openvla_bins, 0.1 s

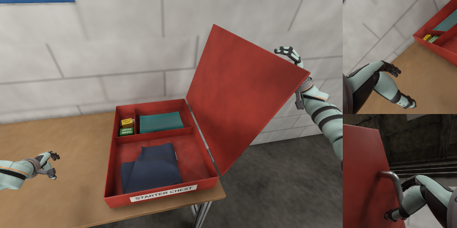R 350 -177 532, -91 -32 26, 9 -77 -64, 63, tips 13 1 104, 17 77 105, 4 77 105. L -464 212 615, 0 66 75, 35 70 -62, 71, tips 12 3 105, 18 -81 105, 3 -81 105. Base. Head -11 40. Camera 1573, 0 -76 -65

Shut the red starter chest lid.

126 127 129 128 128 128 200 128 128 128 128 128 128 128 128 128 128 128 128 128 128 128 223 128 128 128 128 128 128 128 128 128 128 128 128 128 128
